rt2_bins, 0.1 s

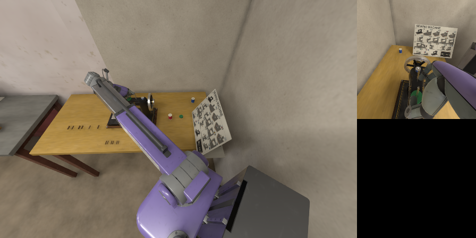R 687 -255 1069, 28 -43 -86, -93 -36 -12, 22, tips 16 20 105, 16 79 105, 6 35 83, -9 30 75, -18 31 65. Base. Head -55 52. Camera 0 109 1669, 35 -50 -79, -82 -58 0

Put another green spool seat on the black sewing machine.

0 118 122 136 129 129 127 197 128 128 128 128 128 128 128 128 128 128 128 128 128 129 129 128 128 128 128 128
